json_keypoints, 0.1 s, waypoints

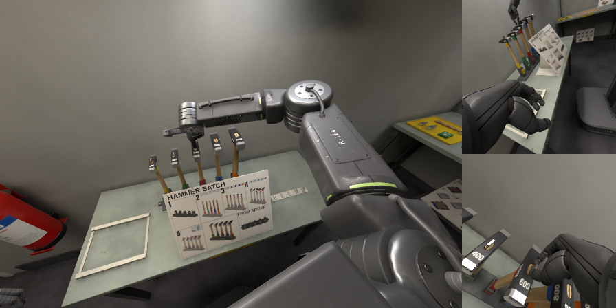R 613 -102 359, 0 0 -100, 98 -21 0, 3, tips 13 28 104, 13 49 105, 5 38 53, -9 36 47, -19 36 43. L 341 443 236, -34 -18 -92, -57 82 4, 23, tips 13 -21 105, 20 -58 105, 5 -57 105, -8 -34 55, -18 -33 49. Base. Head -25 44. Camera 128 -33 761, 65 -31 -70, -43 -90 0
{"right": {"points": [613.2, -101.7, 478.8, 601.8, -99.8, 358.8, 624.5, -104.6, 358.8], "thumb": [12.5, 27.6, 104.4], "index": [13.2, 48.8, 105.3], "middle": [5.3, 37.9, 52.9], "ring": [-8.9, 35.7, 46.9], "little": [-18.5, 35.5, 42.7]}, "left": {"points": [381.3, 465.3, 346.9, 328.7, 461.3, 236.9, 353.4, 425.6, 235.0], "thumb": [12.8, -21.4, 104.7], "index": [19.6, -57.5, 105.4], "middle": [5.2, -57.3, 105.3], "ring": [-8.4, -34.1, 55.0], "little": [-18.2, -33.4, 49.4]}, "base": [0.0, 0.0, 0.000], "head": [-0.441, 0.769]}

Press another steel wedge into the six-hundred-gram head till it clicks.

{"right": {"points": [613.0, -101.7, 476.9, 603.0, -100.1, 356.9, 622.6, -104.3, 356.9], "thumb": [13.9, 41.9, 100.0], "index": [15.2, 35.1, 99.8], "ring": [-9.0, 35.9, 46.7], "little": [-18.2, 35.6, 42.7]}, "left": {"points": [381.2, 465.4, 346.7, 328.4, 461.3, 236.8, 353.5, 424.9, 235.0], "thumb": [12.7, -21.5, 104.7], "index": [19.6, -57.7, 105.4], "middle": [5.2, -56.6, 105.2], "ring": [-8.5, -34.3, 54.9], "little": [-18.4, -33.5, 48.0]}, "base": [-0.1, 0.5, 0.000], "head": [-0.437, 0.770]}
